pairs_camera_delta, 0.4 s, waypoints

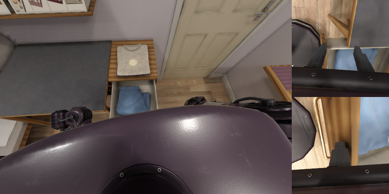R -66 197 748, -3 -7 100, -7 -100 -7, 0. L -348 121 624, -2 14 99, -8 -99 13, 55. Base. Camera 881, 0 -39 -92

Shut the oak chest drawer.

R: position x=-4 y=-29 z=+12 rotation rx=+2.6 ry=-0.3 rz=+0.2 | L: position x=+0 y=+0 z=+0 | base forward=+0 left=+0 turn_left=+0.0
